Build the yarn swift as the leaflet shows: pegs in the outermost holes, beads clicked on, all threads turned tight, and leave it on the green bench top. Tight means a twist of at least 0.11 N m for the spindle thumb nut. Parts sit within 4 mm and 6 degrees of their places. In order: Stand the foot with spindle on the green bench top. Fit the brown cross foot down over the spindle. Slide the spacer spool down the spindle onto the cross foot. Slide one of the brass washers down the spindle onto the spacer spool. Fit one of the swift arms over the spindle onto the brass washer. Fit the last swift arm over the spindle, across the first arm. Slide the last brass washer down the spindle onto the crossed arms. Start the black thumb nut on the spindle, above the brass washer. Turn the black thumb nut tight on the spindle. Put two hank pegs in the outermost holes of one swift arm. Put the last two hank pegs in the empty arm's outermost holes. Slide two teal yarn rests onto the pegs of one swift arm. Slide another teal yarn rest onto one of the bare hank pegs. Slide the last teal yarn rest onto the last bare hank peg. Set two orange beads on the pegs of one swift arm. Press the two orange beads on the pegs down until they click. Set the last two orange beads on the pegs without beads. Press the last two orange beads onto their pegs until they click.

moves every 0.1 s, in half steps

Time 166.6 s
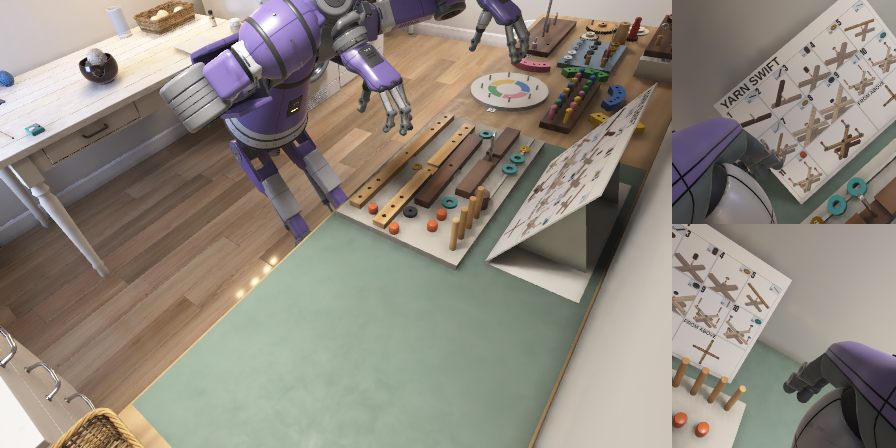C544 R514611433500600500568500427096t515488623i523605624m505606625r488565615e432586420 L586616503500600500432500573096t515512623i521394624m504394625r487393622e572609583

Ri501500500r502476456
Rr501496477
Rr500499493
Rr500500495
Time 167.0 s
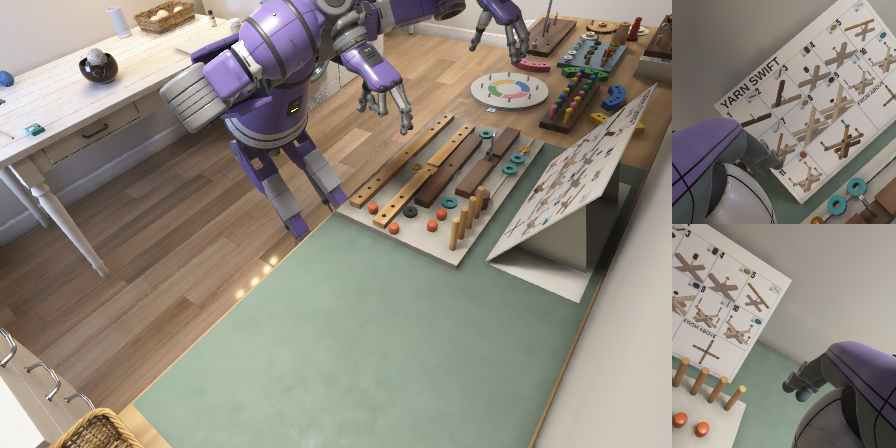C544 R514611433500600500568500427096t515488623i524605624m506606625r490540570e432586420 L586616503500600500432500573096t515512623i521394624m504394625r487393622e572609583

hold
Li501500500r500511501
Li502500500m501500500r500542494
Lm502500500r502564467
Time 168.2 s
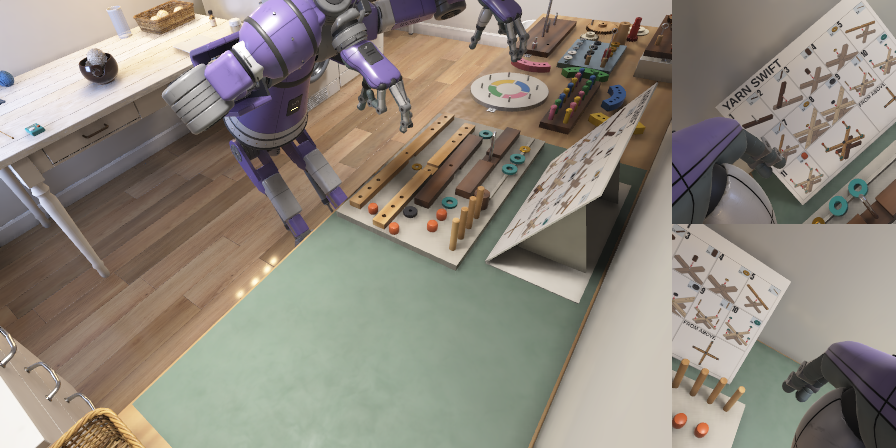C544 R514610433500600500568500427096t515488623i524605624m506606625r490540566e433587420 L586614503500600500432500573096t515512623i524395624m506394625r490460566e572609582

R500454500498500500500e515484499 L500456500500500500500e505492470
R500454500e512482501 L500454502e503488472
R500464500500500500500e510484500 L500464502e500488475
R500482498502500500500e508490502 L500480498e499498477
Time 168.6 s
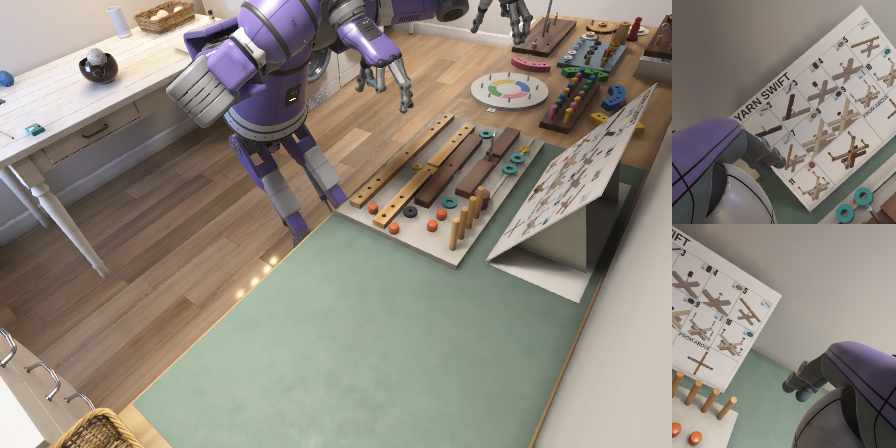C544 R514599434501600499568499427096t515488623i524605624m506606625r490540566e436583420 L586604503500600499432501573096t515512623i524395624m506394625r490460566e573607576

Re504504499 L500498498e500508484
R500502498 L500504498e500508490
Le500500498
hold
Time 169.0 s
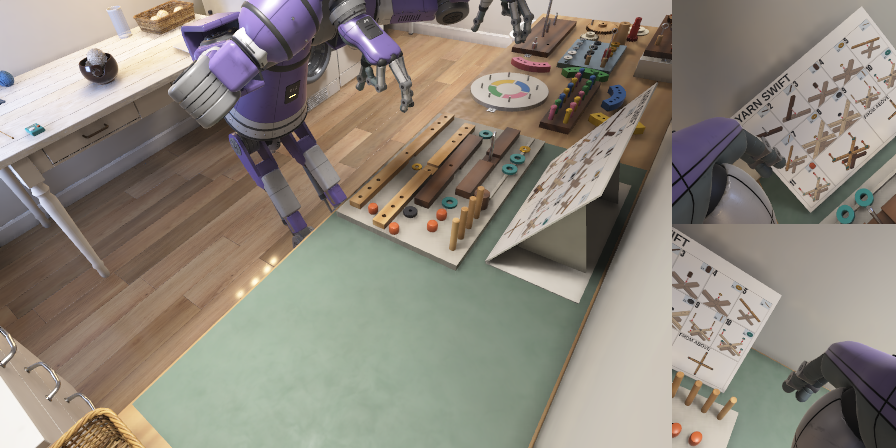C544 R514599433500600500568500427096t515488623i524605624m506606625r490540566e437584420 L586604502500600500432500573096t515512623i524395624m506394625r490460566e573608574

hold
R500500500
R502502500502502499500
R503504503507504496500
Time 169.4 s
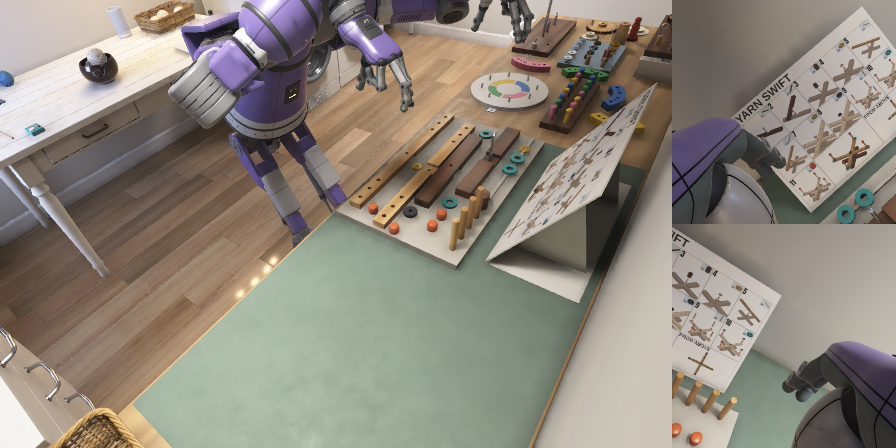C544 R514600433501600501568500427096t515488623i524605624m506606625r490540566e437584420 L586604502500600500432500573096t515512623i524395624m506394625r490460566e573608574

R503506505512506493500
R505508505514506491500
R507510506519510488500e488510497
R510512509526514484500e482512496
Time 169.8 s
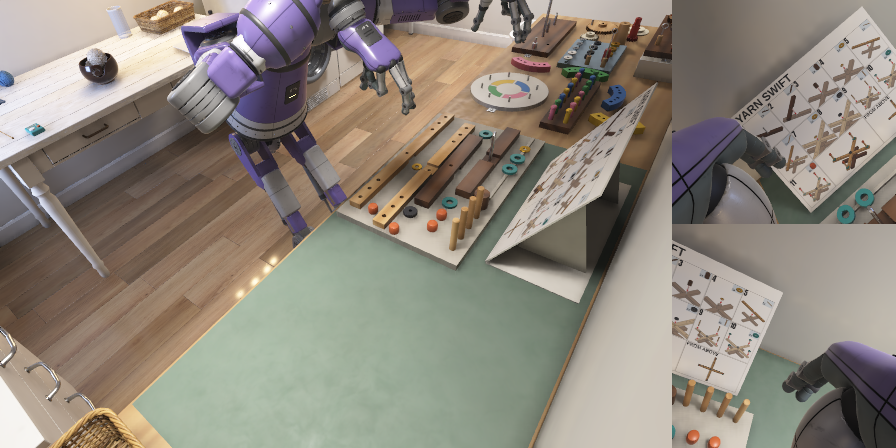C544 R515601435506599510565503424096t515488623i524605624m506606625r490540566e435587419 L586603502500600500432500573096t515512623i524395624m506394625r490460566e573608574

R510510511531516481500
R509510513536518480500
R509512513540522479500e477530494
R509508513544524478500e472528495
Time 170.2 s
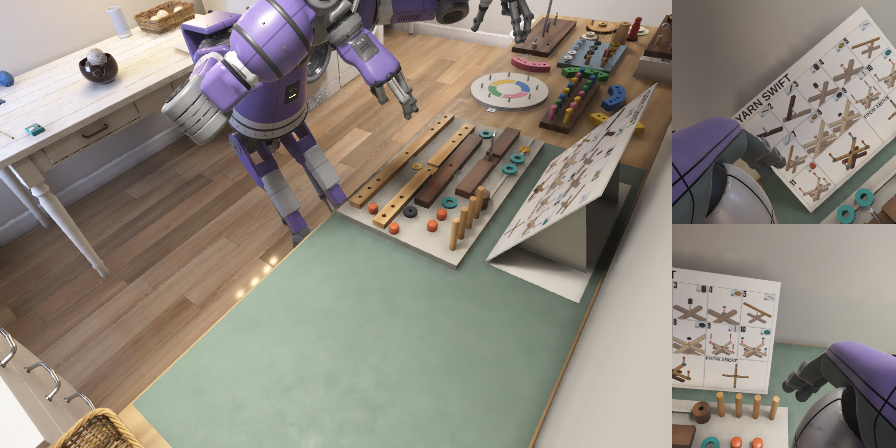C544 R518603438525591534554516417096t515488623i524605624m506606625r490540566e431592418 L586604502500600500432500573096t515512623i524395624m506394625r490460566e573608574

R509506513553528478500e466528496
R508502510557532477500e466530498
R506498508563536478500e461530499
R505494505567536479500e461532501
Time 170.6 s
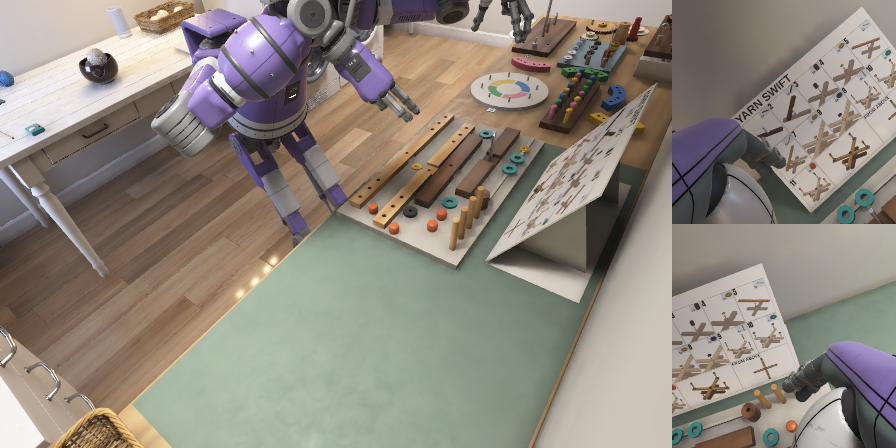C544 R521603442550564558539543419096t515488623i524605624m506606625r490540566e423598417 L586603502500600500432500573096t515512623i524395624m506394625r490460566e573608574

R502490500573540478500
R499486496576542481500
R496482489584544483500e449526508
R492480482590544484500
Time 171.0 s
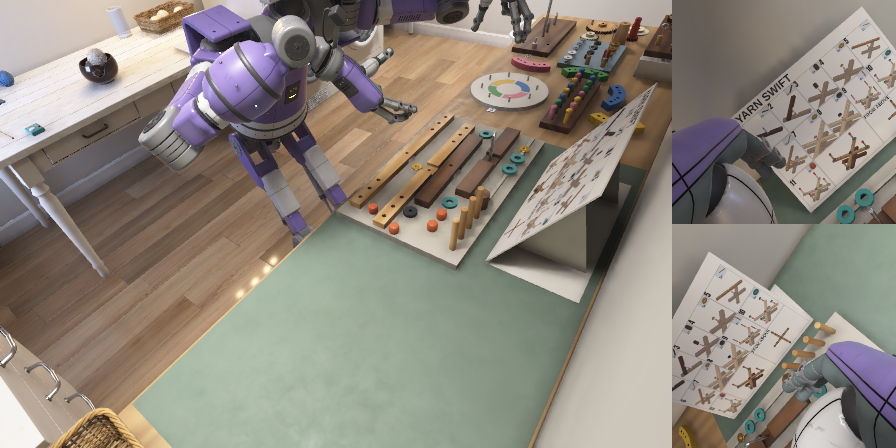C544 R522599441573525564527575440096t515488623i524605624m506606625r490540566e413605418 L586603502500600500432500573096t515512623i524395624m506394625r490460566e573608574

R487478476593544487500
R484476472599542489500
R481472469606540488500
R479466468614538488500
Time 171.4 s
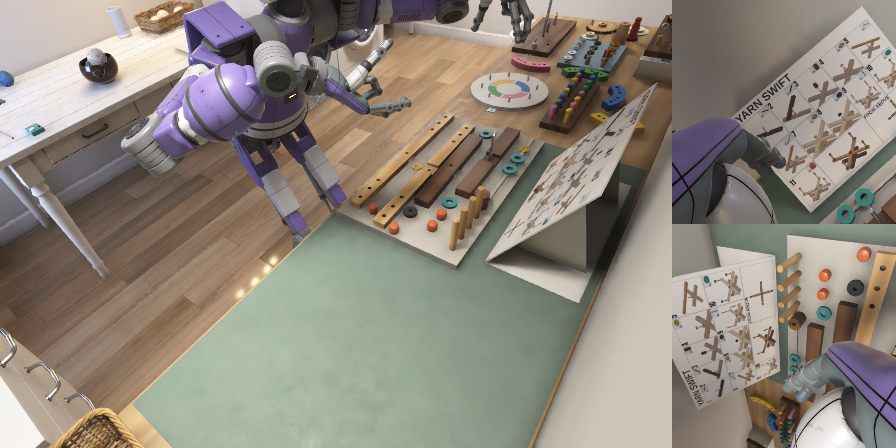C544 R520591434591474531526596506096t515488623i524605624m506606625r490540566e402609422 L586604502500600500432500573096t515512623i524395624m506394625r490460566e573607574

R478456470627532485500
R483440477639520479500
R491430487629508475500e484504506
R501424494613498473500e507500497
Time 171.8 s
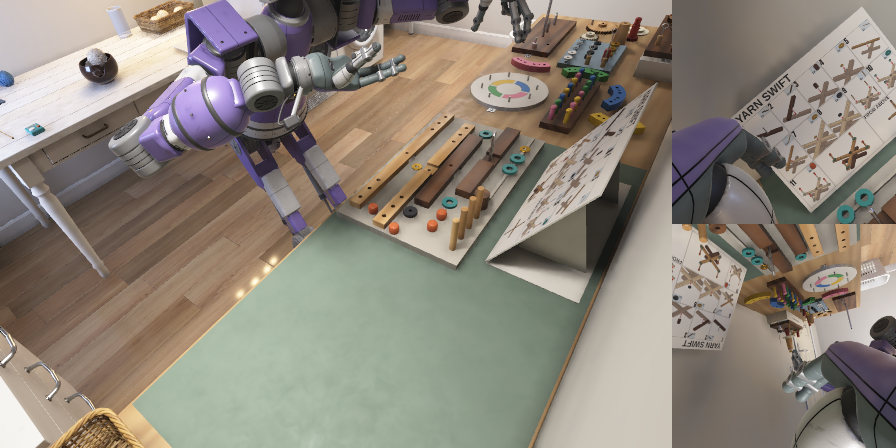C544 R516578427588457479542548577096t515488623i524605624m506606625r490540566e395611424 L586603502500600500432500573096t515512623i524395624m506394625r490460566e573608574

R510426500594490475500e523504491
R519428505584486477500e538508486
R525436508576486481500e547504484
R529448509569486488500
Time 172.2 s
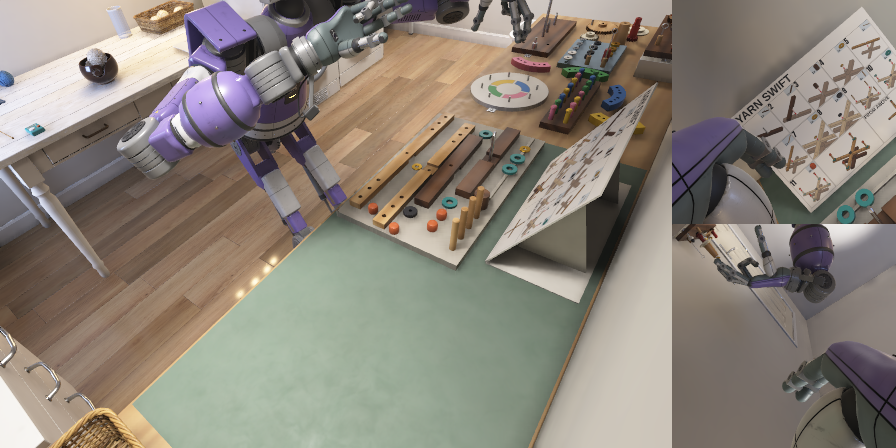C544 R519563426584465459538484591096t515488623i524605624m506606625r490540566e401611422 L586603502500600500432500573096t515512623i524395624m506394625r490460566e573608574

R533460510567486495500
R537472511565486503500e548494487
R540488514562486509500
R541502518562486517500
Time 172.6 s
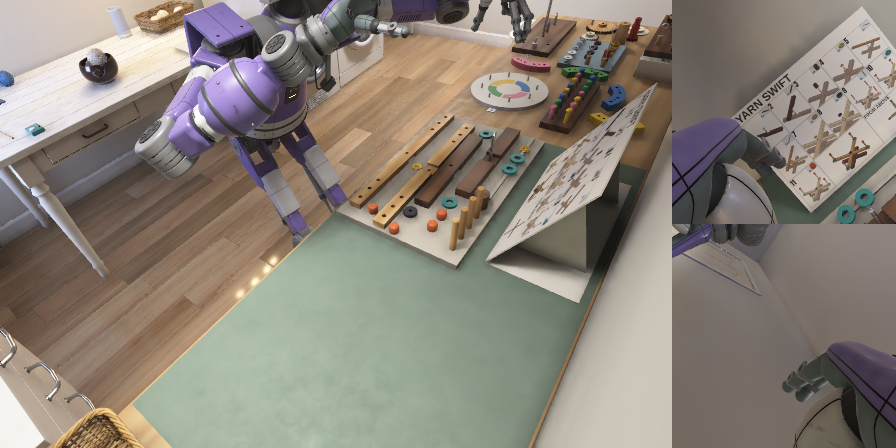C544 R526558428588484455531447579096t515488623i524605624m506606625r490540566e411610419 L586603502500600500432500573096t515512623i524395624m506394625r490460566e573608574

R541514518560488525500e541486491
R536528515559492530500e536488494
R529548509561498539500e532490495
R513560497559504547500e515482497
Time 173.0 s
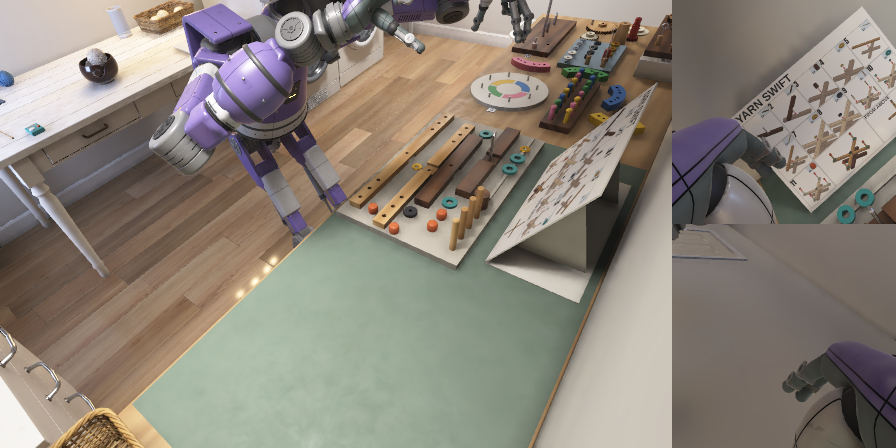C544 R535566431589527463543422546096t515488623i524605624m506606625r490540566e419607418 L586603502500600500432500573096t515512623i524395624m506394625r490460566e573608574

R495572486555510552500e504482499
R477572476550518551500e496486499
R464572469542522547500e492492500
R452564468538524546500e485488501
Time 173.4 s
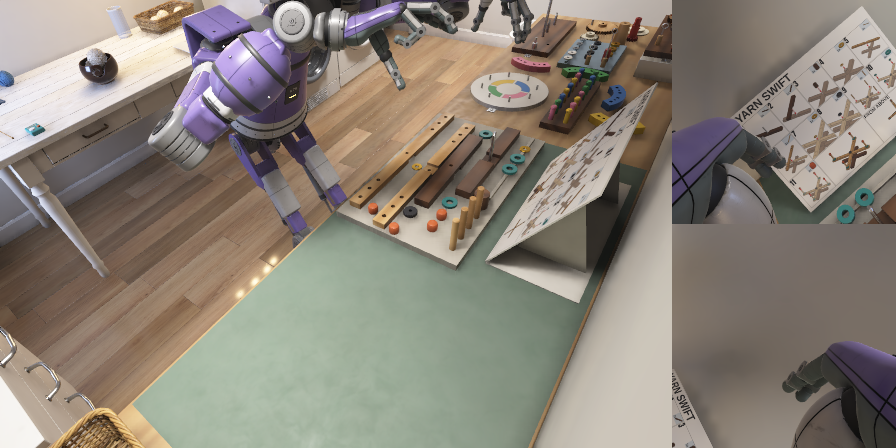C544 R530583427567569473573433511096t515488623i524605624m506606625r490540566e419605418 L586604502500600500432500573096t515512623i524395624m506394625r490460566e573608574

R445560471535526543500e485490501
R442556474532526540500e485494501
R440550475526524537500e483494502
R439542481523524534500e483492502
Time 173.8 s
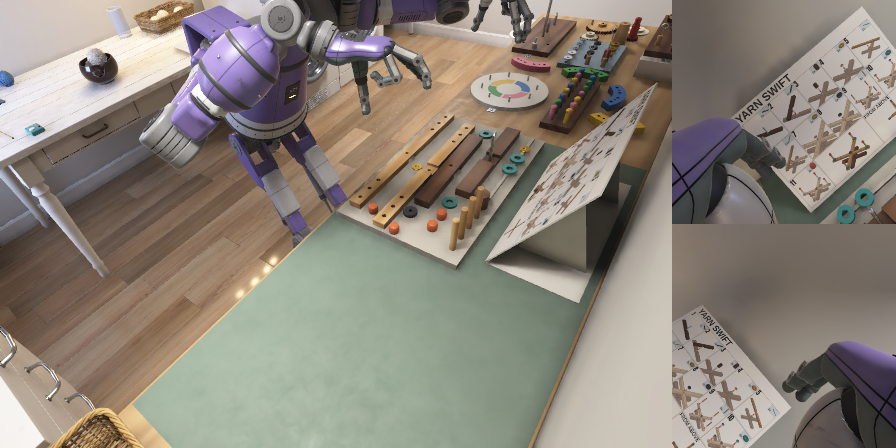C544 R517596422539591482589459483096t515488623i524605624m506606625r490540566e415603418 L586603502500600500432500573096t515512623i524395624m506394625r490460566e573608574

R441536488521522532500e487496501
R443532490520520529500e489494502
R448526492516518526500e487494501
R454520495513514522500e496500501
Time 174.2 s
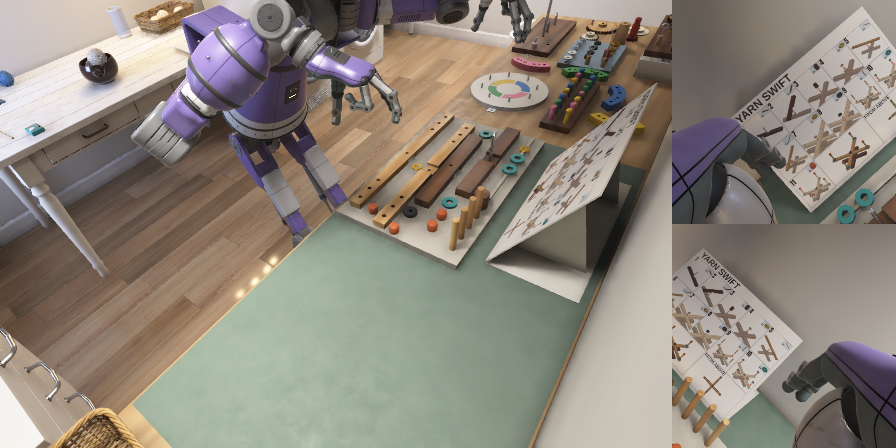C544 R503604420516598492592482464096t515488623i524605624m506606625r490540566e412602418 L586604502500600500432500573096t515512623i524395624m506394625r490460566e573608574

R457516498512512519500e496500501
R465514500508510516500
R471510499507510514500
R480506499505506512500
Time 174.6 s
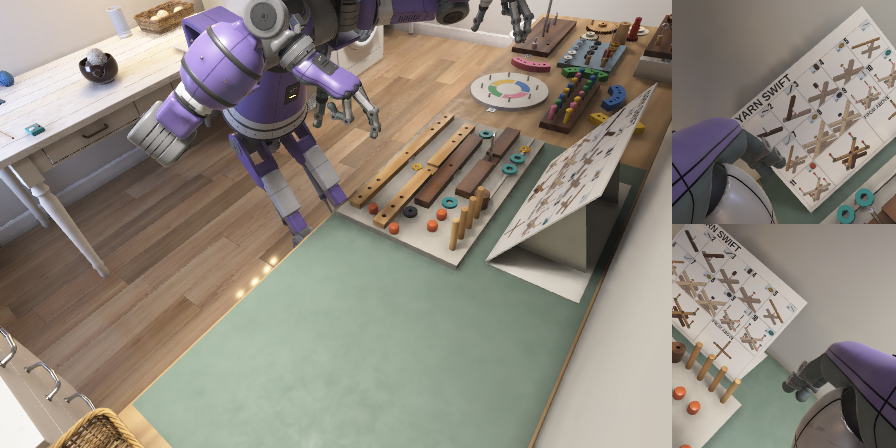C544 R495607420503600499590496456096t515488623i524605624m506606625r490540566e411602419 L586603502500600500432500573096t515512623i524395624m506394625r490460566e573608574

R486504499503504507500
R492502500501502502500
hold
hold
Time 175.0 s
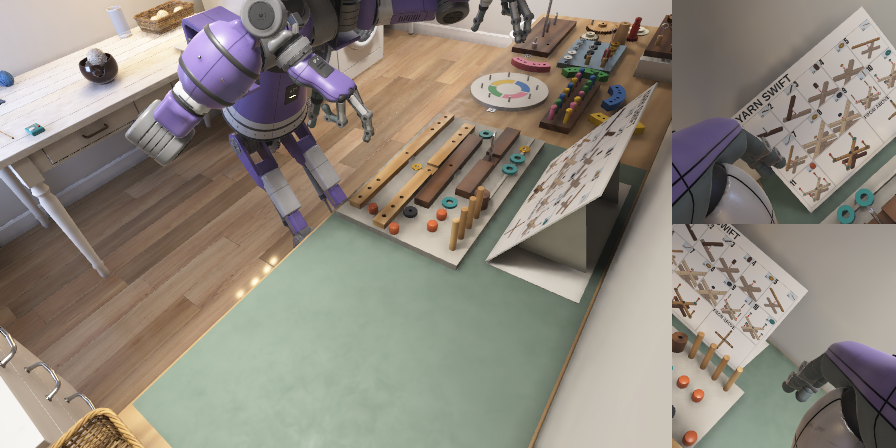C544 R493607420500600500589500454096t515488623i524605624m506606625r490540566e410601419 L586603502500600500432500573096t515512623i524395624m506394625r490460566e573608574

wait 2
B500497501
B501492503
B502486505
B502482507
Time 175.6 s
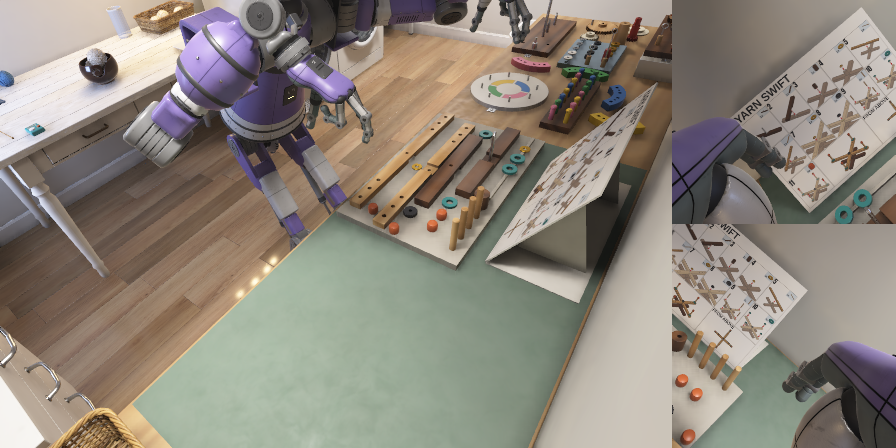C544 R492607418500600500589500455096t515488623i524605624m506606625r490540566e409601416 L584603501500600500431500573096t515512623i524395624m506394625r490460566e571608572

B503478508
R500500500 B503474510
B503471511
B504469512
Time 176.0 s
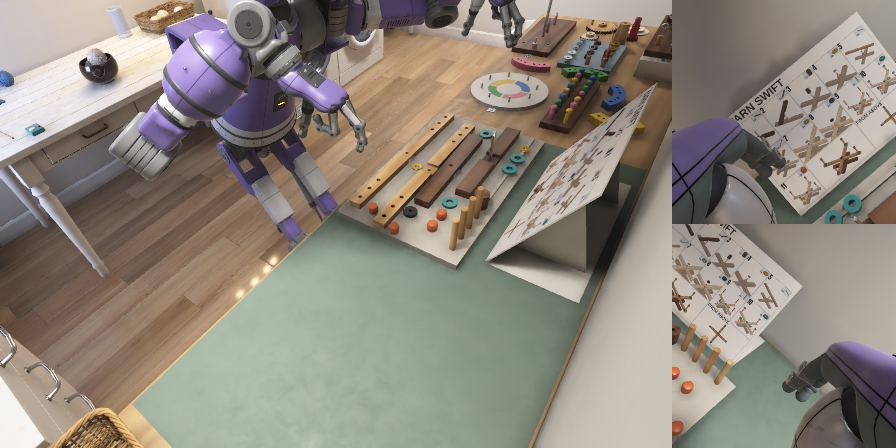C544 R488607411500600500591500458096t515488623i524605624m506606625r490540566e406601407 L578603497500600500429500571096t515512623i524395624m506394625r490460566e563608568

B504465513
B505464514
B505463514
L500500500 B505463514
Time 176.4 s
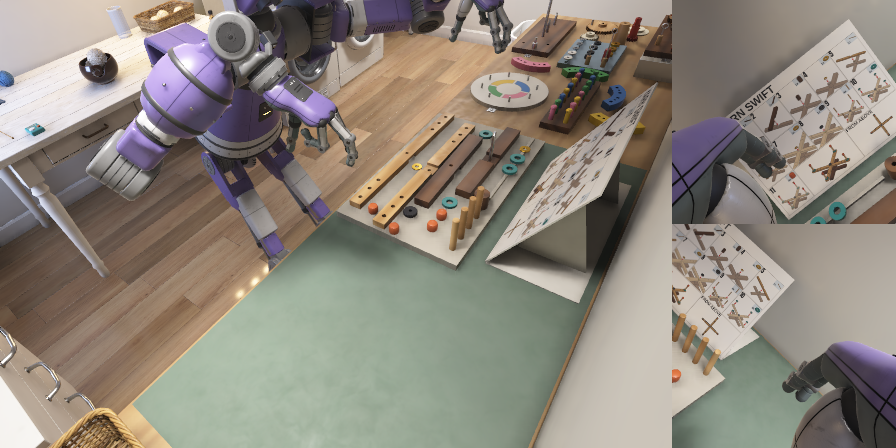C544 R484607402500600500592500461096t515488623i524605624m506606625r490540566e401601393 L571603491500600500427500568096t515512623i524395624m506394625r490460566e552608560

B504463514
B504463514
B504465513
B504467513
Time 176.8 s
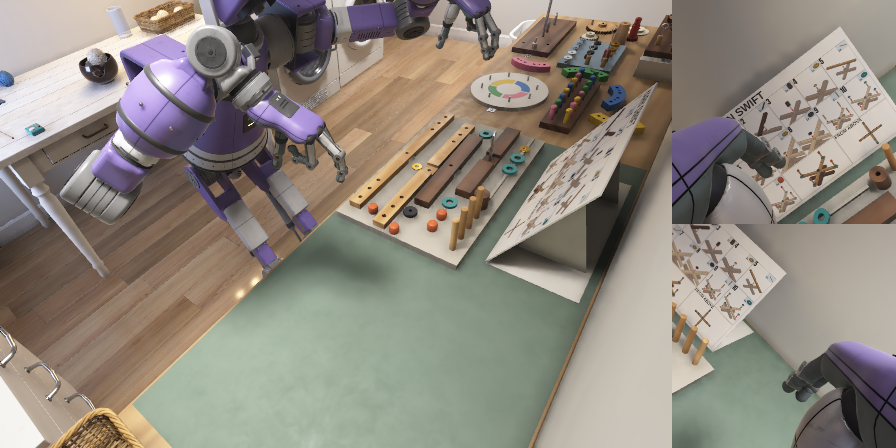C544 R479607390500600500594500465096t515488623i524605624m506606625r490540566e397601379 L562603483500600500424500565096t515512623i524395624m506394625r490460566e541608552

B504470512
B504472511
B503476509
B502480507
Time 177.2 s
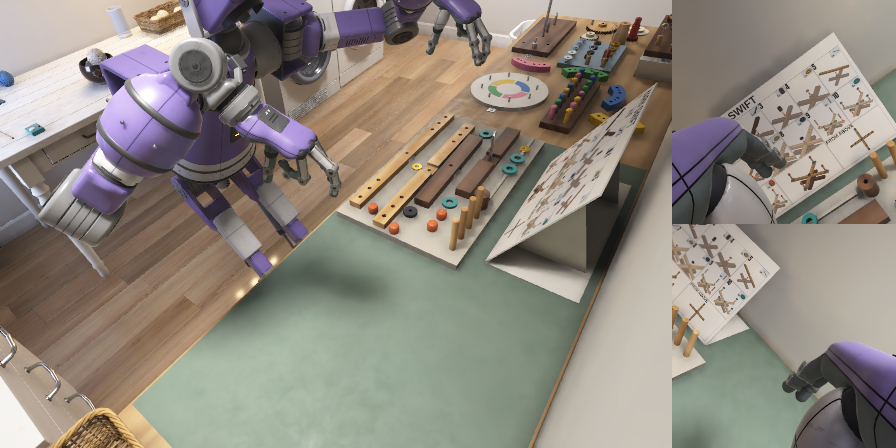C544 R476607381500600500595500468096t515488623i524605624m506606625r490540566e395601368 L556603477500600500422500562096t515512623i524395624m506394625r490460566e532608546

B502485506
B501490504
B501494502
hold
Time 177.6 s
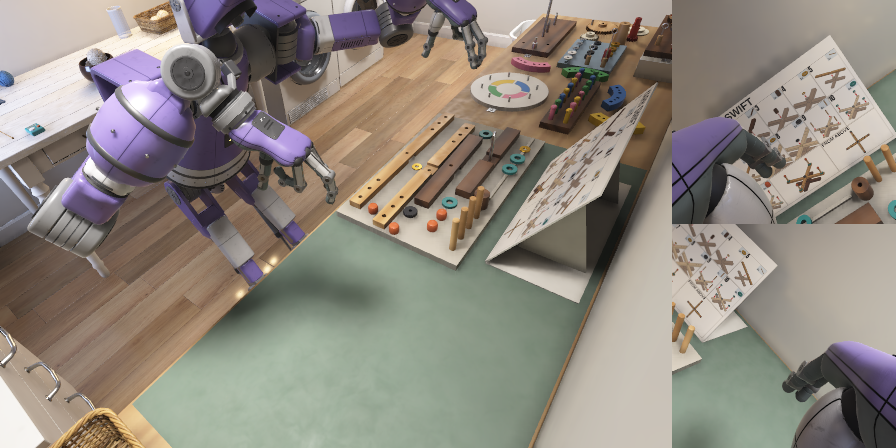C544 R475607378500600500595500470096t515488623i524605624m506606625r490540566e394601363 L553603475500600500421500561096t515512623i524395624m506394625r490460566e529608543

hold
hold
hold
hold
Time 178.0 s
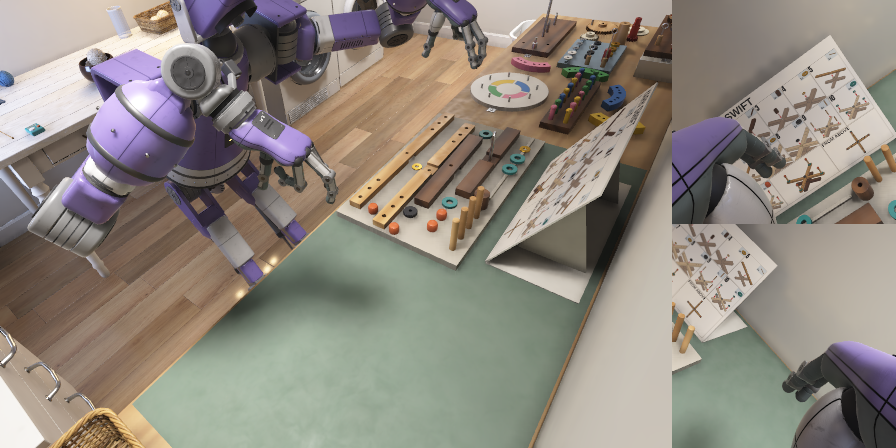C544 R475607378500600500595500470096t515488623i524605624m506606625r490540566e394601363 L554603475500600500421500561096t515512623i524395624m506394625r490460566e529608543

R489516479 L513518505498500501500t500498500i500504501m500502500e490502524
R479536460500498500500 L528540513495500503500t500493501i500510501m500507500e480504549
R467552441500496500500 L541562518492500506500t500489501i500514501m500512500e474512559
R461562429500496500500 L550576522492500508500t500485501i500512500m500512500
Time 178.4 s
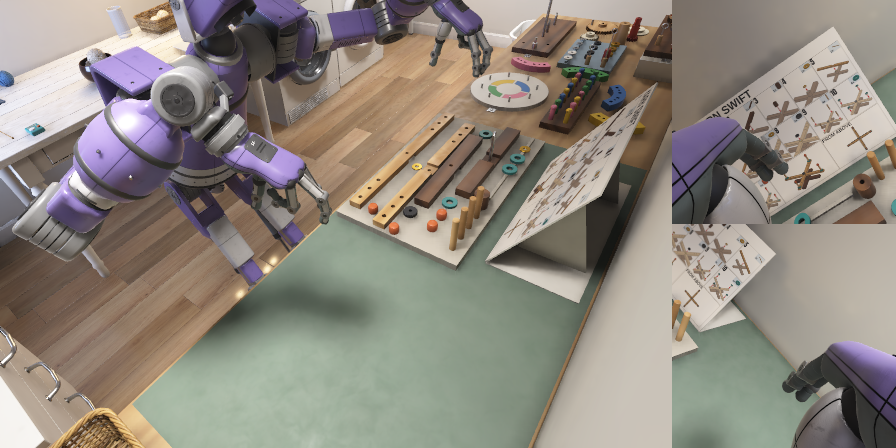C544 R471614370500600500596500471096t515488623i524605624m506606625r490540566e385604364 L559611477498600497421500561088t515506624i524405626m506400625r490460566e526609551

R459564422500496500500 L556578524490500506500t500488500i500511500m500512500
R459566422500496500500 L558580524490500506500t500488500i500511500m500512500e474524539
R458564424500496500500 L554578525490500506500t500487500i500511500m500512500
R457566422500496500500 L556582526490500506500t500494500i500504500m500511500
